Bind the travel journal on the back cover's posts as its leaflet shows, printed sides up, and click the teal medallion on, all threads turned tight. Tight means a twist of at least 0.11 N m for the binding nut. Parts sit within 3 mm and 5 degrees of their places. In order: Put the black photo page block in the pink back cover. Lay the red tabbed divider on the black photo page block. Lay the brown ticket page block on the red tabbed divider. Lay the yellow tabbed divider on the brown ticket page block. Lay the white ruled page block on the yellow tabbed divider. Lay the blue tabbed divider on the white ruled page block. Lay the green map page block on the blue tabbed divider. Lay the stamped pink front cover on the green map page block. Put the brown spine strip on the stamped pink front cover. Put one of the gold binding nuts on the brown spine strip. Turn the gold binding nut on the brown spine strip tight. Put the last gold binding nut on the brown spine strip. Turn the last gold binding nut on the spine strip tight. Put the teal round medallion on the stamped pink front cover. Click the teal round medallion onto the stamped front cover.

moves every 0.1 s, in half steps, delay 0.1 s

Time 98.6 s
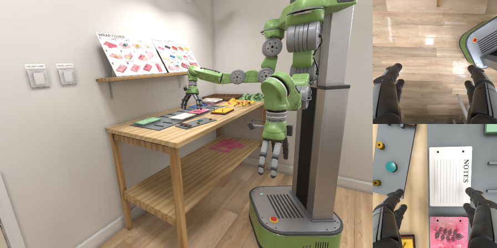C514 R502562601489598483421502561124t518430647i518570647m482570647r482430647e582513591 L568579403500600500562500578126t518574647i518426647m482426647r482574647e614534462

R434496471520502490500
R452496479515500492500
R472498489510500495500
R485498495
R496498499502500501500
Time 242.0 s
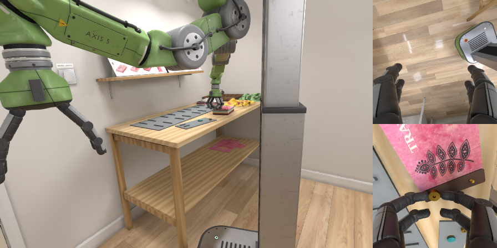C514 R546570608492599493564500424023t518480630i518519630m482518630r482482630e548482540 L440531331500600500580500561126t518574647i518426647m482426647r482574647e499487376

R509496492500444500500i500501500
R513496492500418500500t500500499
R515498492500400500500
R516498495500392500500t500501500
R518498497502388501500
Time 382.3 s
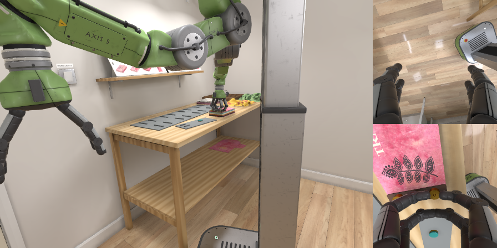C514 R550571588492599493561500421014t519485631i518515631m482505629r482495629e549485519 L440532331500600500580500561126t518574647i518426647m482426647r482574647e499487376

hold
Re499516491
hold
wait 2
Rt499510494i500484492m500486492r500514492
Rt500500501i500499500m500499500r500501500
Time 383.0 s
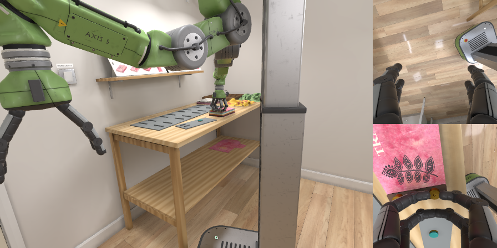C514 R551571588492599493561500421014t519485631i518515631m482505629r482495629e549486519 L439532331500600500580500561126t518574647i518426647m482426647r482574647e499487376

Rt500499500i500501500m500501500r500499500
Rt500498500
Rt500498499i500501499m500501499r500499499
Rt500497499i500502499m500502499r500498499
Rt500492500i500508500m500512500r500488500
Ri500507500m500512501r500488501
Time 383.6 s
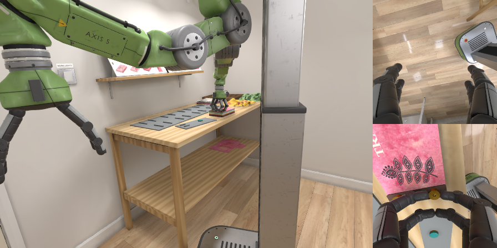C514 R551571588492599494561500421020t519481630i518518630m482508629r482492629e549486519 L440531331500600500580500561126t518574647i518426647m482426647r482574647e499487377

R501498498t500495501i500505500m500510501
hold
Rt499500501i500499500r500498501
Rt499501500i500497500
hold
hold
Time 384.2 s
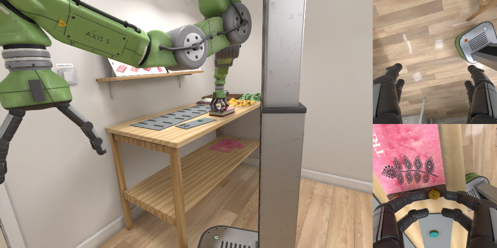C514 R551571588492599494561500420031t518476631i518523631m482520630r482480631e549486519 L440531331500600500580500561126t518574647i518426647m482426647r482574647e499487376

R505498497500474500500t500501500
R510496495500442500500
R514496494500416500500t500501500
R515496492500402500500t500502500
R514498494500410500500t500503500
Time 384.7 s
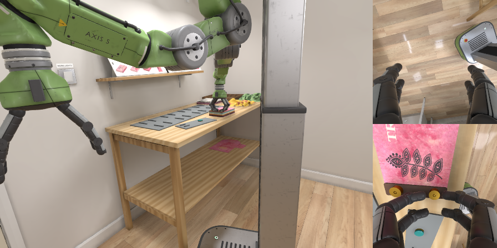C514 R552570587495599491586500448027t518477631i518521630m482520630r482480631e549486520 L440531331500600500580500561126t518574647i518426647m482426647r482574647e499487376

R512500495500430500500
R507500498500460500500
R503504497
hold
hold
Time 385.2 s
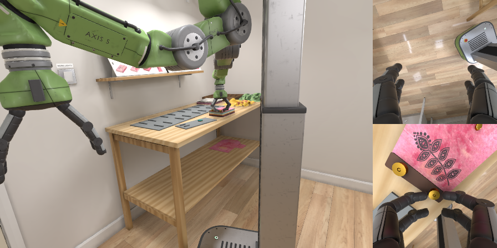C514 R555571586500599489600500499025t518480631i518521630m482520630r482480631e548488519 L440532331500600500580500561126t518574647i518426647m482426647r482574647e499487376

hold
Rt500504500i500495500m500495500r500505500
hold
Rt500504500i500495500r500505500
Rt500498500i500495500m500495500r500505500
Ri500500499m500495500r500505500
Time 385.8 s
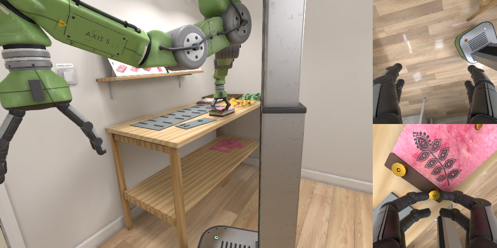C514 R555571587500599489600500498018t518483631i518517631m482516630r482485631e548488519 L440532331500600500580500561126t518574647i518426647m482426647r482574647e499487376

Ri500501500r500505500
Ri500501500m500495500r500505500
Rm500495500r500505500
Rm500495500r500505500
Rm500495500r500504500
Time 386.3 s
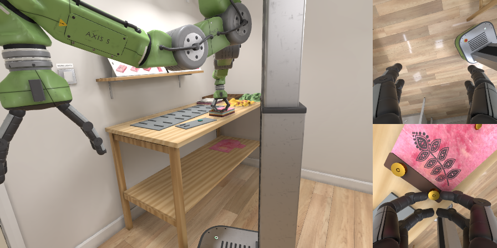C514 R555571586500599489600500498020t518481631i518517631m482509631r482492631e548488519 L440531331500600500580500561126t518574647i518426647m482426647r482574647e499487376

Rt500509496i500488494m500491494r500510493
Rt500517491i500478486m500481485r500520484
Rt500521488i500472480m500475478r500526477
Ri500473481m500476480r500525479
Rt501519488r500525480
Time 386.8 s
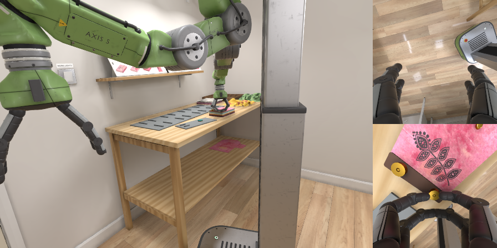C514 R555571586500599489600500498014t517485630i518515630m482505629r482495629e548488519 L440531331500600500580500561126t518574647i518426647m482426647r482574647e499487376

hold
Ri500472480
hold
hold
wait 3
R500500500500510500500
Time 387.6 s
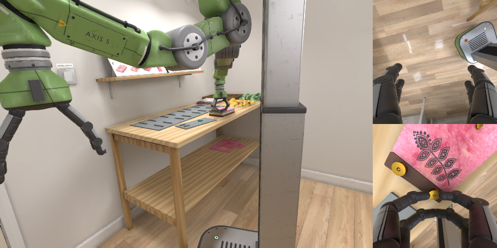C514 R555571586500599489600500498014t519485631i518515630m482506629r482495629e548488519 L440532331500600500580500561126t518574647i518426647m482426647r482574647e499487376

R497500501500528500500
R496498501500532500500
R498498499500524500500
R499500497500514500500t499518488i500474482m500477483r500523482
R501500498500510500500t499515490i501478486m500481487r500519486
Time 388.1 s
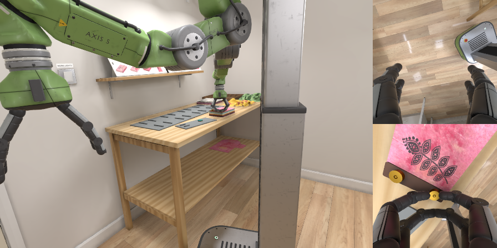C514 R554571587498599490598500479014t519485631i518515630m482506629r482495629e548487520 L440531331500600500580500561126t518574647i518426647m482426647r482574647e499487376

Rt500517489i501476484m500479484r500521484e500512494
R501500496499502502500t500518488i501473482m500476482r500524481
Ri501474483m500477483r500523482e500510494
R501500498i501473482m500476482r500524481
Rt501519487i501472480m500476480r500525479
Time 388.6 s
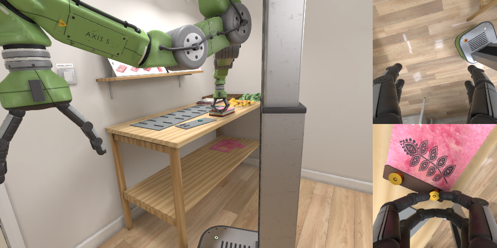C514 R554571587497599490597500476014t517485630i518515630m482505629r482495630e549488519 L440532331500600500580500561126t518574647i518426647m482426647r482574647e499487377

hold
R499500497500510500500
R498500499500526500500
R496500501500532500500
R497500501500524500500
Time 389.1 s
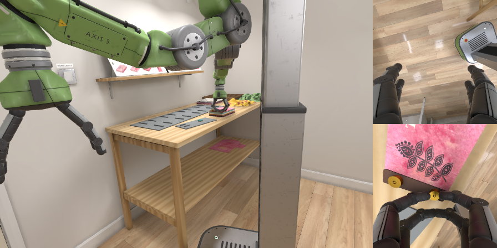C514 R553571587496599490593500464013t518485631i518515630m482505629r482495630e549488519 L440532331500600500580500561126t518574647i518426647m482426647r482574647e499487376

R500500500500514500500
R500500500500510500500
hold
hold
R498500499502520501500
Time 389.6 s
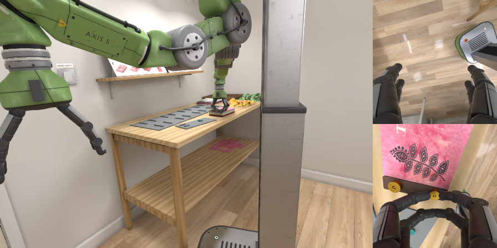C514 R553571587496599490589499455013t518485631i518515630m482505629r482495630e549487520 L440532331500600500580500561126t518574647i518426647m482426647r482574647e499487376

R497500501502536501500
R497498501499530502500
R499498502499518502500
R500500500500512500500
R500500500500510500500
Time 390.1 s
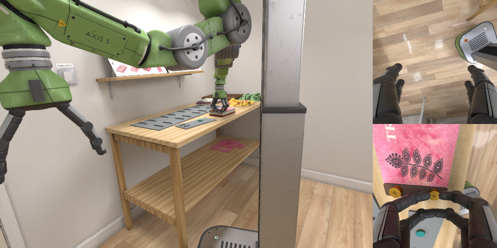C514 R552571588493599492578500438014t518485631i518515630m482505629r482495630e549487519 L440532331500600500580500561126t518574647i518426647m482426647r482574647e499487376

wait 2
Rt500515490i500478486m500481486r500520485
Rt500505497i500491496m500492496r500508496
Rt500499500i500500501m500500501r500500501
Rt500499500i500501500m500501500r500499500
Rt500498500i500502500m500501499r500499499
Rt500498500i500502500m500502499r500498499
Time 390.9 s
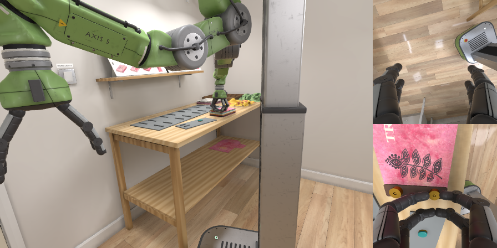C514 R552571588493599492576500435017t518483631i518517631m482507630r482493631e549487519 L440532331500600500580500561126t518574647i518426647m482426647r482574647e499487376

Rt500495500i500505500m500507500r500494500
Rt500492501i500509499m500512500r500487500
Ri500509499
Rt501495501i500506500m500507501
Ri500499500
Rt501498500i500496500
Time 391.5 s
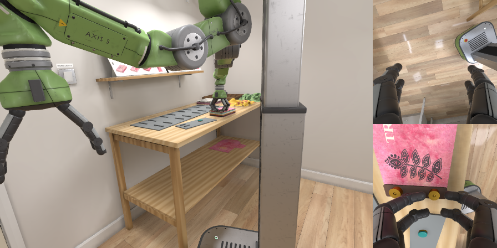C514 R552571588493599492576500435033t518476631i518525630m482519630r482481630e549487519 L440532331500600500580500561126t518574647i518426647m482426647r482574647e499487376

Rt500499500i500495500m500501500
Rt500501500
hold
hold
R506496495500474500500t500501500
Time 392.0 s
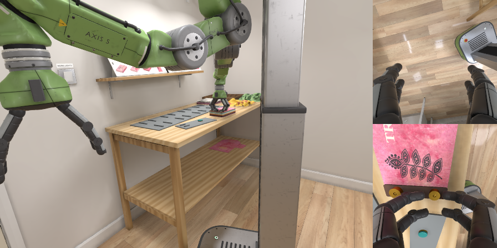C514 R552571588493599492576500435029t519475631i518521630m482520631r482480630e549487519 L440531331500600500580500561126t518574647i518426647m482426647r482574647e499487376

R508494494500450500500t500502500
R510494495500440500500t500503500
R509496497500442500500t500503500
R507500498500462500500
R503504497
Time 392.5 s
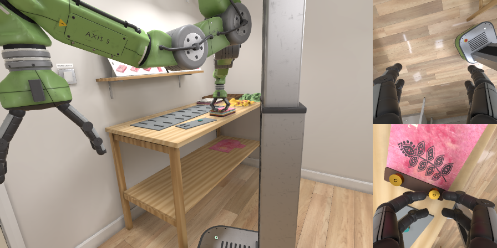C514 R553570587497599490595500470026t519479631i518521630m482520631r482480630e549487519 L440531331500600500580500561126t518574647i518426647m482426647r482574647e499487376

hold
hold
hold
Rt500505500i500495500m500495500r500505500
R501500498
Rm500495500
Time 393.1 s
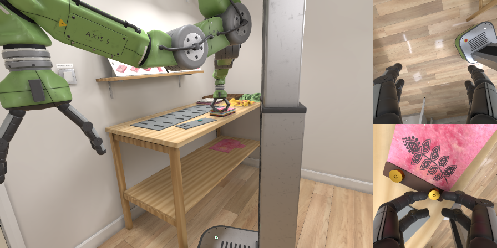C514 R554571587497599490597500476021t519482631i518519630m482518631r482482630e549488519 L440531331500600500580500561126t518574647i518426647m482426647r482574647e499487376

Rt500498500i500495500m500495500r500505500
Ri500501500m500495500r500505500
Ri500501500m500495500r500505500
Rm500495500r500505500
Rm500495500r500505500
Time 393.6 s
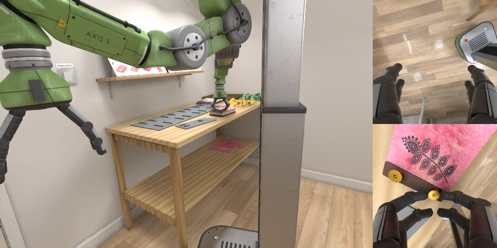C514 R554571586497599490597500476020t519481631i518517631m482511631r482489630e549488519 L440531331500600500580500561126t518574647i518426647m482426647r482574647e499487376

Rm500495500r500505500
Rm500495500r500505500
Rt500509496i500489495m500491494r500509494
Rt500505500i500498500m500497500r500502500
Rt500502500m500498499r500502499
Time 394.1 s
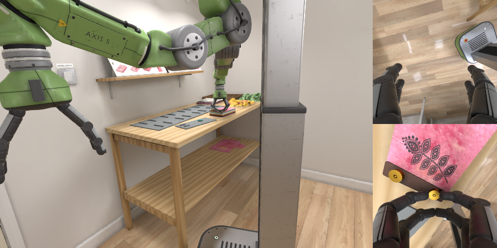C514 R554571586497599490597500476016t519483630i518515630m482506630r482494630e549488519 L440531331500600500580500561126t518574647i518426647m482426647r482574647e499487376

Rt500508496i500489494m500488492r500512493
Rt500515490i500478485m500478482r500522483
Rt500519487i500473480m500473477r500526477
Rt499518488i500474481m500474478r500525478
Rt499519488i500473481m500473478r500526478
Rr500526479
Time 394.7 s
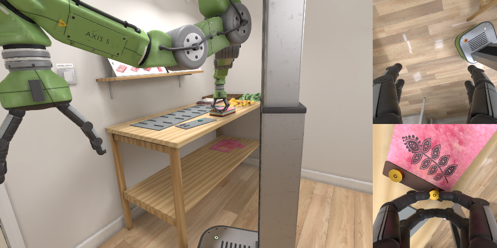C514 R553571586497599490597500476014t519485630i518515630m482505630r482495630e549488519 L440532331500600500580500561126t518574647i518426647m482426647r482574647e499487376

hold
hold
hold
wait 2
R500500500500510500500
R497500501500528500500
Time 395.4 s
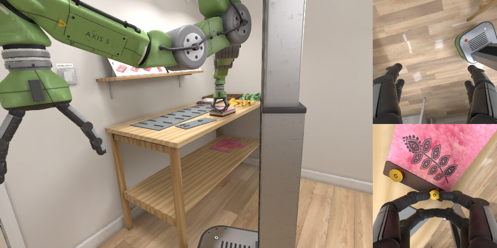C514 R553571586497599490597500476014t519485630i518515630m482505630r482495630e549488519 L439532331500600500580500561126t518574647i518426647m482426647r482574647e499487376

R497500501500532500500
R498500499500524500500
R499500497500516500500
R501500498500510500500
R501500498500506500500
